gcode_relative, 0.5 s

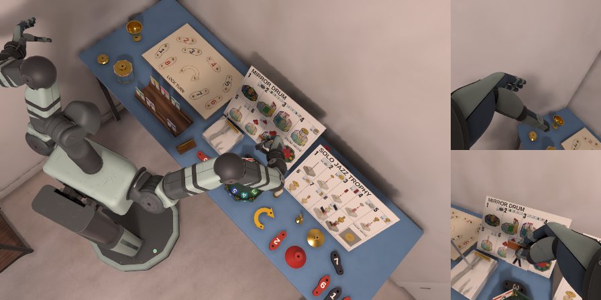R 476 -458 290, 22 59 -78, 93 -36 -1, 0, tips 13 32 104, 20 43 106, 6 43 105, -9 36 47. L 387 428 489, 83 -31 -46, -38 -92 -8, 81, tips 13 10 103, 18 -89 104, 3 -89 105, -11 -90 102. Base. Camera -100 -440 1586, 34 7 -94, 44 -89 9

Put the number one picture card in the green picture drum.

T1 G91 G1 X-20.8 Y-40.8 Z-86.8 A0.3 B-0.1 C-0.3 S0.0
T2 G91 G1 X0.1 Y-0.3 Z0.1
